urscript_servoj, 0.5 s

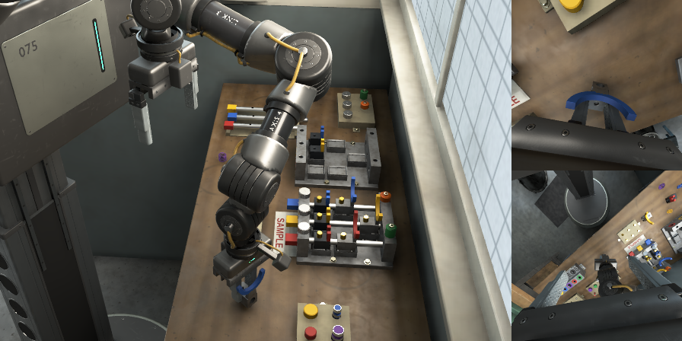R joints 134 -5 -96 119 -57 33 -138, 312 42 406, 0 0 -100, 0 100 0, 110. L joints 81 5 -118 93 -62 -11 -15, 443 58 35, -1 0 -100, -22 -97 0, 25. Torso joints 874. Base. Camera 875 -576 964, -42 65 -63, 84 54 0
servoj([2.3454, -0.0906, -1.6715, 2.0789, -0.9953, 0.5697, -2.4123]) # right
rq_move(0) # right
servoj([1.4081, 0.0802, -2.0564, 1.6274, -1.0804, -0.1839, -0.2549]) # left
rq_move(197) # left
set_torso([0.874])
set_base([0.000, 0.000, 0.0000])

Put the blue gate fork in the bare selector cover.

servoj([2.3338, -0.0987, -1.6791, 2.0836, -0.9923, 0.5520, -2.4069]) # right
servoj([1.5552, 0.2527, -1.9901, 1.9022, -1.1761, -0.1420, -0.0981]) # left
rq_move(255) # left
set_torso([0.880])
set_base([0.000, 0.000, 0.0002])
